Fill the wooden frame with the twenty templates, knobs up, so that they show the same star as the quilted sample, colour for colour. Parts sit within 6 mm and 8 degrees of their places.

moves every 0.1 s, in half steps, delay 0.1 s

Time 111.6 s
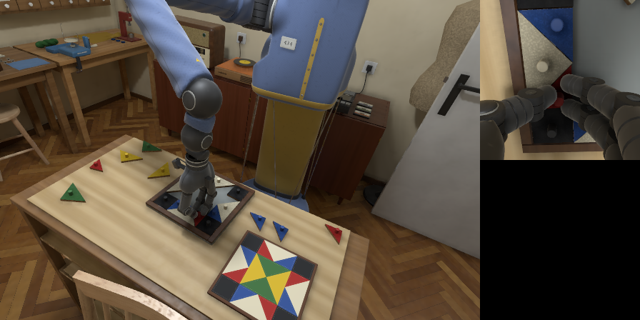C537 R482654388500600500558500581003t500485676i515510677m485512679e428514466

Rm500499500
R503496501t500499500i500501500m500501500
Rt500498500i500503500m500503500
R503494501t500496500i500504500m500504500
R504492502t500496500i500505500m500504500
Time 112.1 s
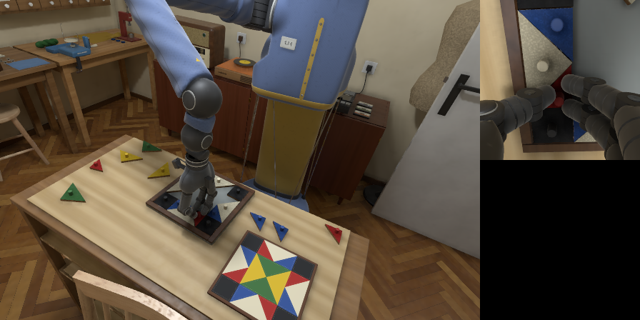C537 R482654388500600500558500581007t500483677i515511677m485514679e428514466

R504482502t500498500i500505501m500505500
R503472501i500504501e502482503
R511462499500496500500i500503501m500502500
R524458498500488500500
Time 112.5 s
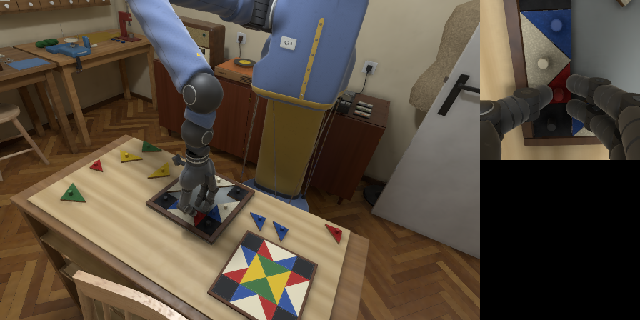C537 R482650388500600500558500581015t500480677i515516678m485519679e428511467

R550466495500478500500
R574476488500466500500i500501500m500500499
R600488485501454502500
R617494484500446500500e582488442
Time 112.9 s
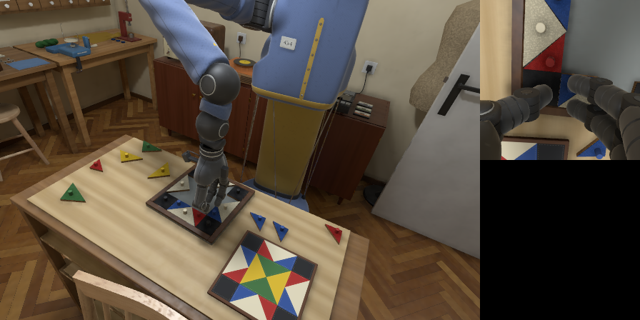C537 R494644386500600500541500591015t500480677i515518678m485519678e433506464

R630496482500442500500e591486441
R633498482500440500500e596488443
R633504482500438500500
R626510483497440499500
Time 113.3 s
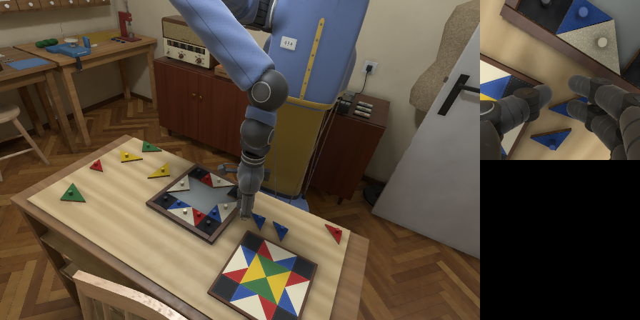C537 R521644383500600501499499600015t500480677i515518678m485519678e453503452

R614516486499448498500
R592518487500458500500
R564516491500470500500
R541512495499482498500e535508485
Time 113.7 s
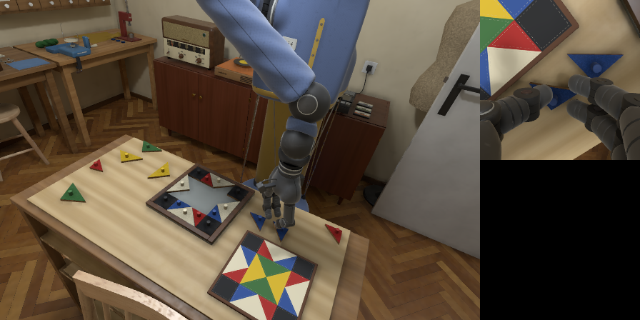C537 R543648380499600501464499593015t500480677i515518678m485519678e472503443

R518506499499492498500
R507500501
hold
hold
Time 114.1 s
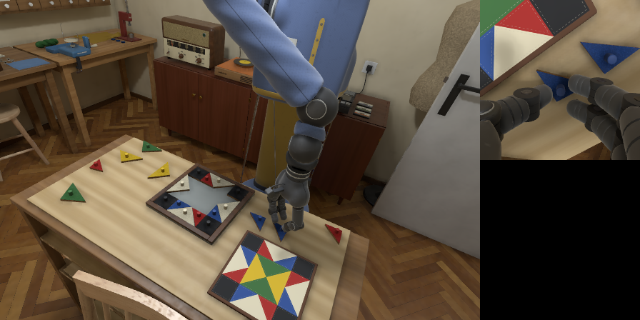C537 R546649379500600500459500591015t500480677i515518678m485519678e477504441

R502512503
R502524503
R502526503
R501518502t500505500i500496500m500497500
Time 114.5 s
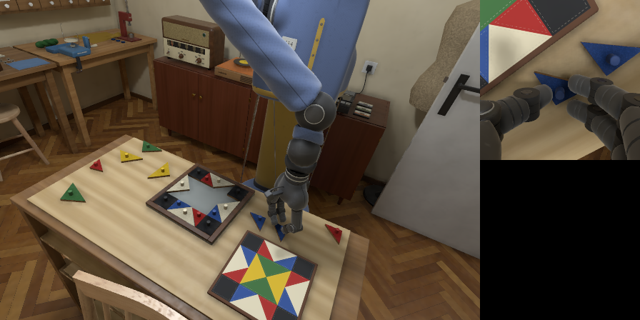C537 R546653379500600500459500591015t500480677i515518678m485519678e477506440

R503512501m500496500
R503508501t500505500i500495500
Rt500505500i500495500m500496500
Rt500505500i500495500m500496500
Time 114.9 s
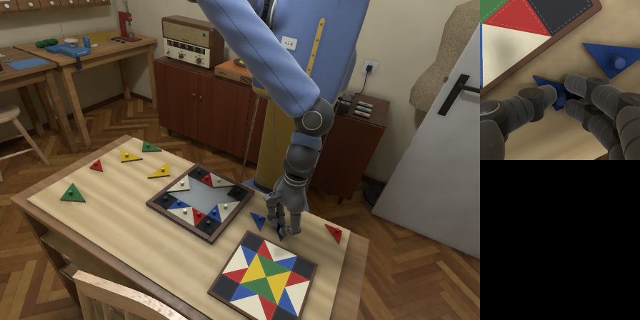C537 R546656379500600500459500591006t500485677i515514678m485515678e477508440

Rt500501500i500495500m500501500
Ri500495500m500501500
Rt500504498i500499499m500497499
hold
R503496501
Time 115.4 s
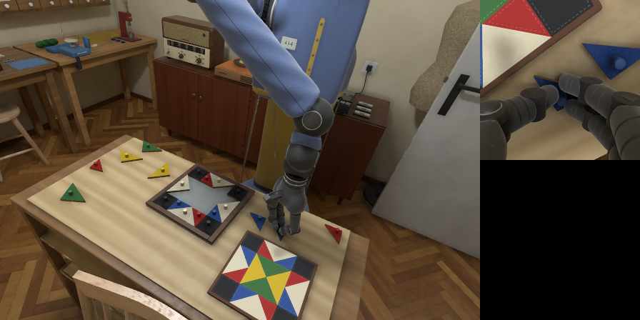C537 R546656379500600500459500591002t500487677i515508678m485516678e477508440

R503484501
R502472503t500502499
R497460506500504500500
R489456513500512500500
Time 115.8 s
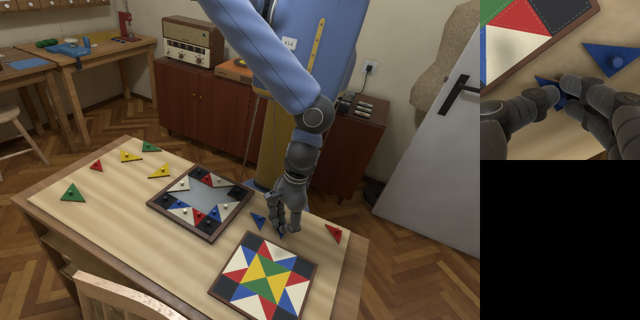C537 R546653379500600500459500591001t500488676i515509677m485515678e476507440

R474458524500526500500
R462466538500540500500
R446474551500554500500e431494532
R433482561501564502500
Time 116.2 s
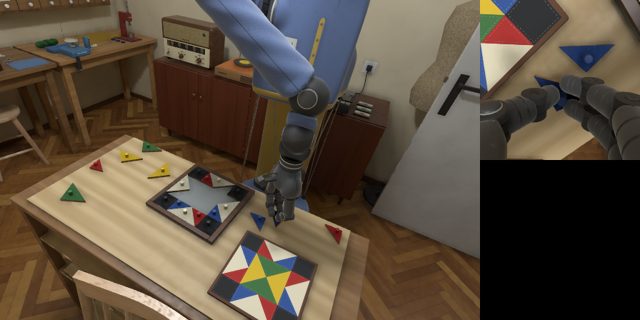C537 R541645384501600500476501597001t500488676i515509677m485515678e468502445

R429490566500570500500
R427496569502574499500
R425500570503574501500e409522550
R427500569503574501500e417518552
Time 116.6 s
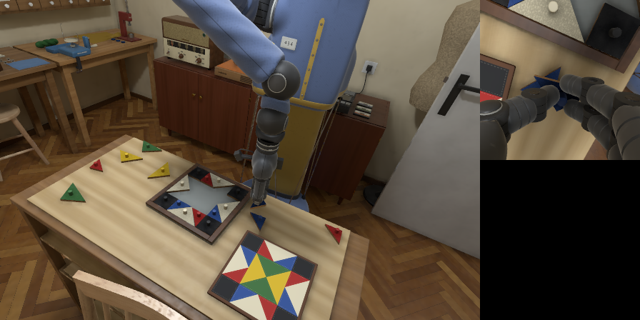C537 R525643397501600499526501597001t500488676i515509677m485515678e448504455

R428500568501574502500e419518555
R429500566501570502500e422518558
R439504558502562499500e434518554
R450510546502552499500
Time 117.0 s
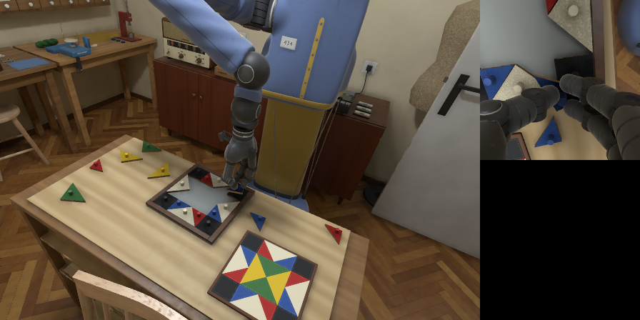C537 R509643411500600499571501570001t500488676i515509677m485515678e430507467

R466518533503536501500
R480522521501522502500
R493524511501510502500
R500524504
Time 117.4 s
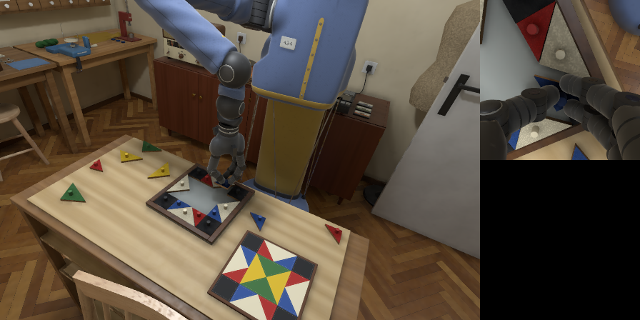C537 R501647419500600500588500547001t500488676i515509677m485515678e422511473

R503514501
hold
hold
hold
R503504501
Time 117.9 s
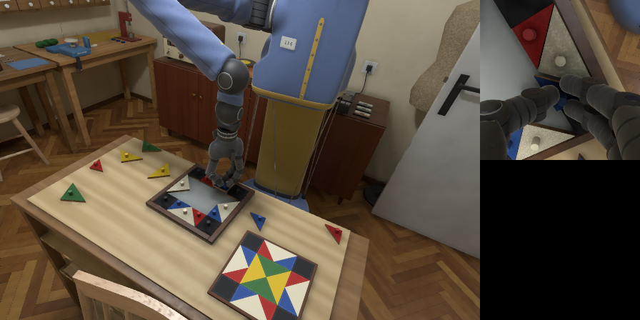C537 R500651419500600500589500546001t500488676i515509677m485515678e421513473

R502512499
R503512501
R504508502
R507504505
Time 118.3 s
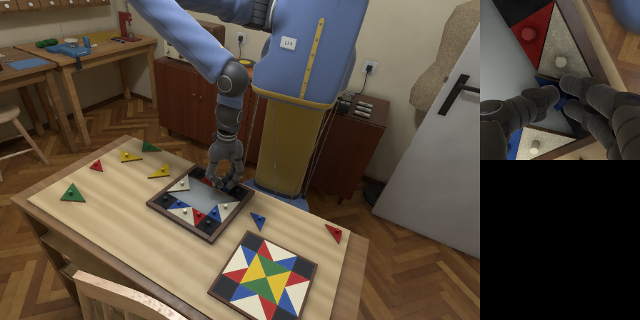C537 R500653419500600500589500546001t500488676i515509677m485515678e421515472

R507502505
R506500503
R503502501
hold
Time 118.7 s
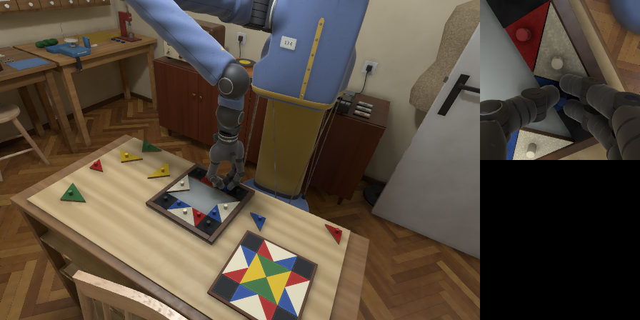C537 R501654420500600500589500546001t500488676i515509677m485515678e422516472

hold
R503498501t500502500
Rt500501500m500499500
R503496501t500499500i500501500m500501500
Rt500497500i500503500m500502500
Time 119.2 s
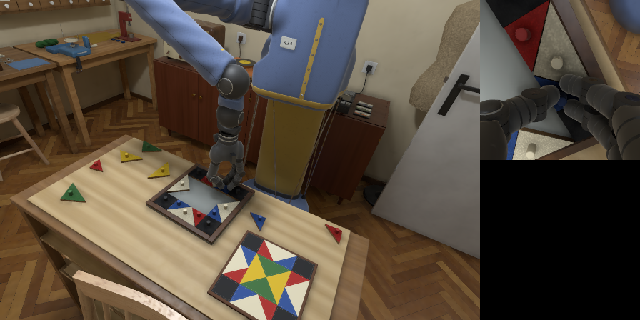C537 R501654420500600500589500546001t500488677i515509677m485515678e422516472

R503496501t500496500i500504500m500504500
R503492501t500496500i500505500m500505500
R503482501t500495500i500506501m500503500
R503472501i500505501m500499500e498484505
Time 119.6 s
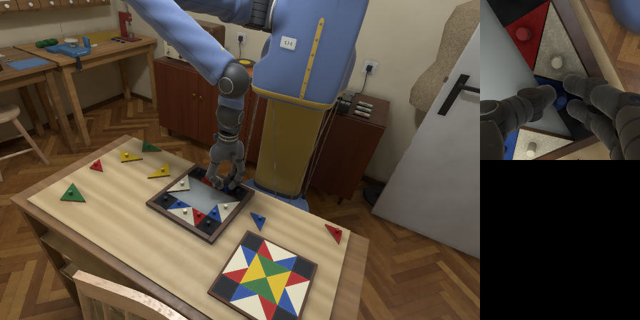C537 R501653420500600500589500546010t500484677i515513677m485520678e422516472

R509462500i500504501m500498500e501472506
R520460495500498500500
R541466483500494500500t500499500
R561476474500488500500
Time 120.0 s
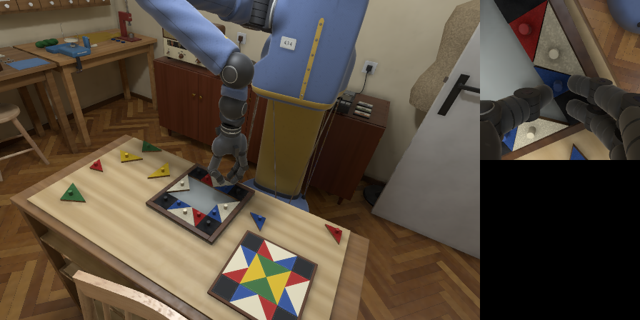C537 R504646419500600500588500547015t500481677i515518678m485518678e423510472

R583490464501484502500
R598496458500482500500e578498435
R608498455500482500500
R611496456498480501500
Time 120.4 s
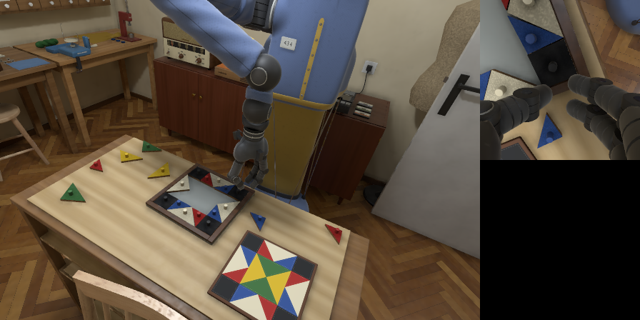C537 R521644411500600500582500557015t500480677i515518678m485518678e436509461

R611498456498480501500
R611496453499480498500e592508443
R611496453499480498500e598506446
R613498452499480498500e605506450
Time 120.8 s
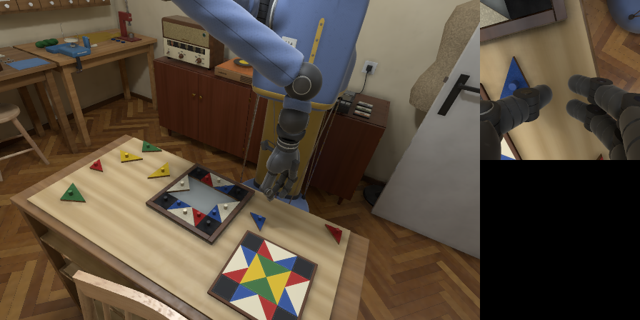C537 R545644401500600500573500568015t500480677i515518678m485518678e456510448

R612500455498480501500
R612498455498480501500
R611502456499480498500
R604510457499480498500e600520469
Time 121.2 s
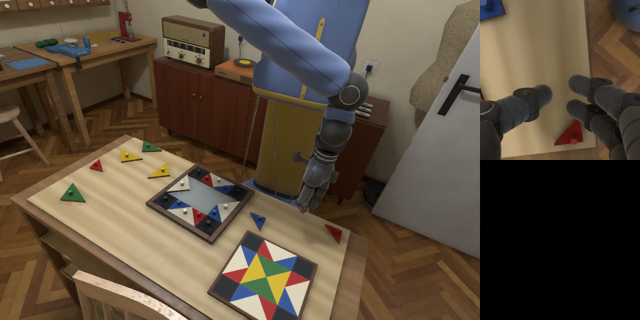C537 R568644391499600501562500578015t500480677i515518678m485518678e479511438

R591518462497484499500e594518474
R576518468497486499500
R553516479497490499500
R532512487
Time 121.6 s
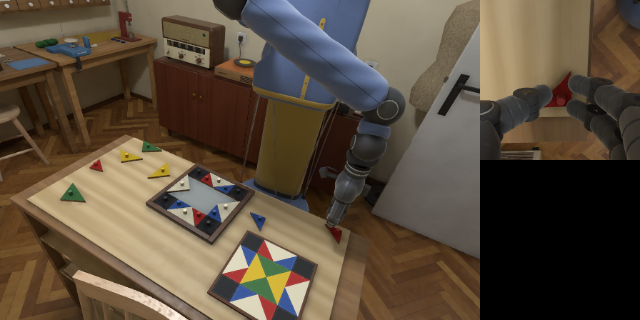C537 R586648384500600501552499585015t500480677i515518678m485518678e499514433

R515506494497498499500
hold
R499498503500500500500
hold
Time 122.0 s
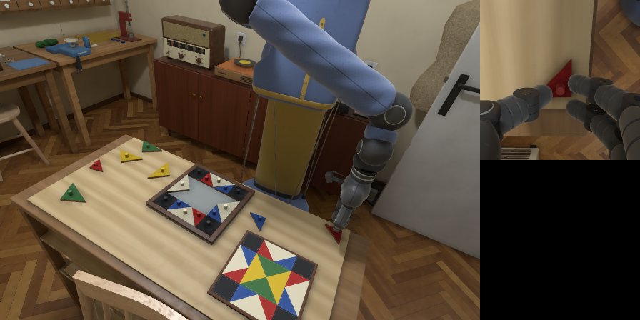C537 R589649382500600500551500586016t500480677i515518678m485518678e504516432

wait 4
R499498503
hold
hold
hold
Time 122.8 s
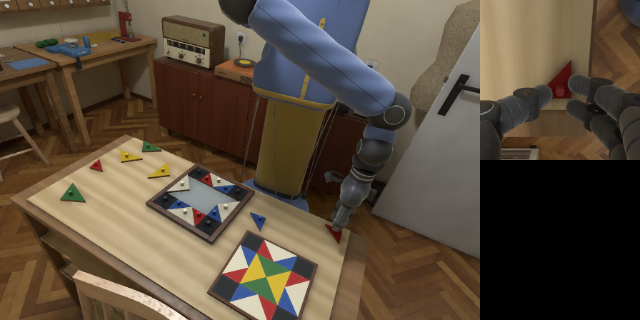C537 R589650383500600500551500586016t500480677i515518678m485518678e504516432

R501510502
R501522502
R501526502
R501520502t500505500i500496500m500495500
R501512502i500495500m500494500
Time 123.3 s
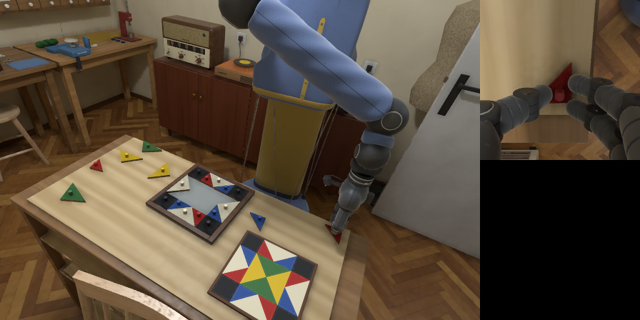C537 R589654383500600500551500586016t500480677i515518678m485518678e504519431

R501508502t500505500i500495500m500494500
Rt500505500i500495500m500494500
Rt500501500i500495500m500499500
Ri500495500
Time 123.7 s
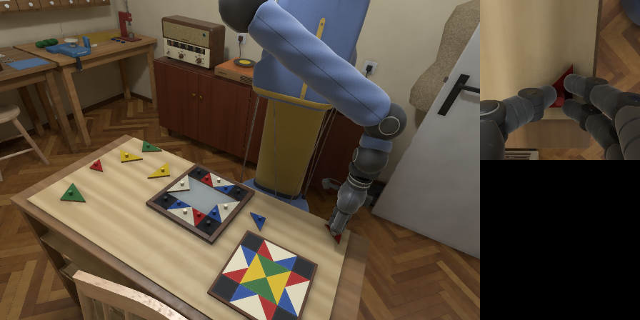C537 R589656382500600500551500586005t500485677i515513678m485513679e504520431

Rt500503499i500499500m500497499
Rt500504498i500500499m500495498
hold
R501498502t500504499
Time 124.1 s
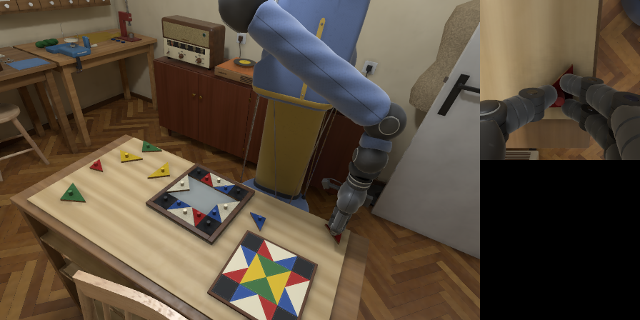C537 R589656382500600500551500586003t500485677i515509678m485513679e504520431

R501486502m500496499
R499472503
R493458504500496500500
R481454506500490500500
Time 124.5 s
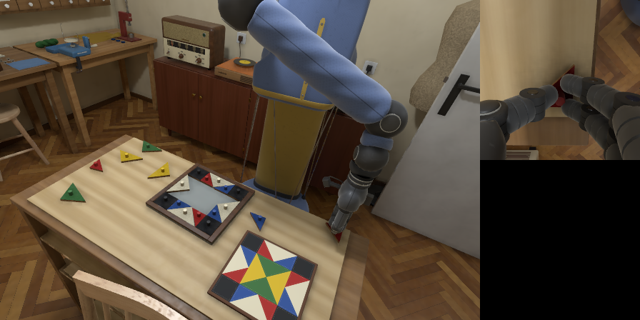C537 R589653383500600500551500586002t500486677i515510677m485513679e504519431

R457458513500478500500e462458515
R436466520500466500500e449452520
R411472525500454500500e430450526
R394482532500446500500e417454531
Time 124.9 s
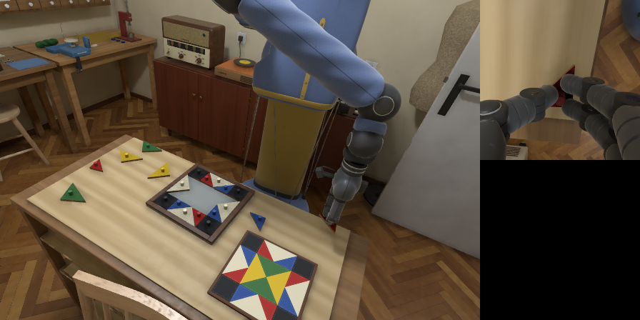C537 R580645385500600500538500593002t500486677i515510677m485513679e496510435

R383490537500440500500e412456536
R378494537503438501500
R377496535503436501500
R377498535501436502500
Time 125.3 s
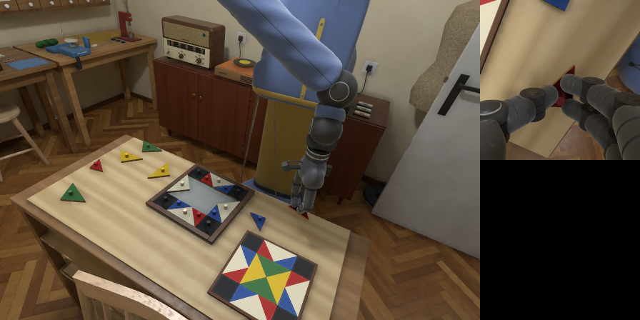C537 R556643391500600499496501600002t500486677i515510677m485513679e477499442

R378498537500436500500e422462549
R380498536500436500500e427462550
R382498535501438502500e432468550
R388500534501440502500
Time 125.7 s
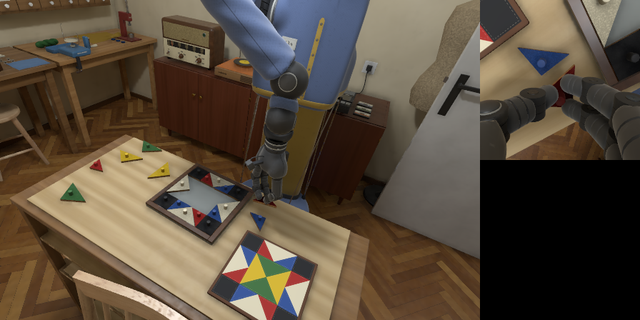C537 R530643399501600499451501587002t500486677i515510677m485513679e460490453

R399504529501448502500e424506545
R417510524501456502500e414538539
R443518516501468502500e425558526
R466524510501480502500e445562513
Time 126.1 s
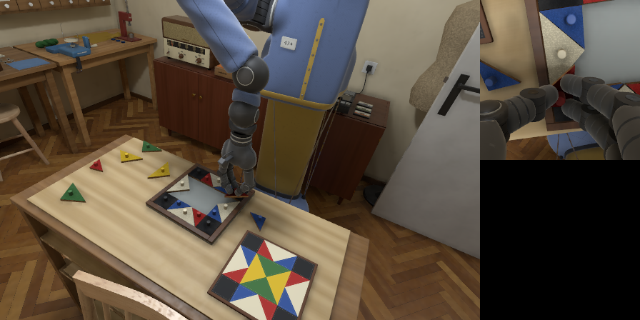C537 R508644405500600499422501562002t500486677i515510677m485513679e443491463

R487524505e467552503
R499524503e482542496
R504514502e491528496
hold
